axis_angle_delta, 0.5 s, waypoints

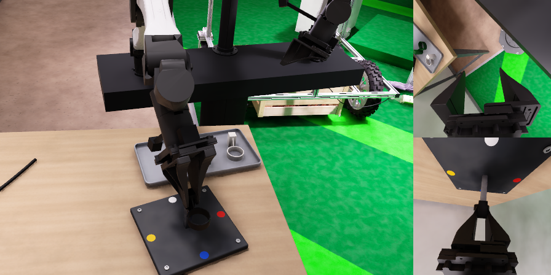R 684 -329 88, 75 13 -65, -17 99 0, 17. L 266 59 121, 5 -42 -91, -73 60 -32, 75. Camera 1146 -479 597, -75 28 -61, 30 95 7

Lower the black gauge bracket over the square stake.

right position: 0.0 0.0 -0.6; rotation: 0.96 -0.20 0.17 0.5; gripper: 1.6
left position: 0.0 0.0 0.0
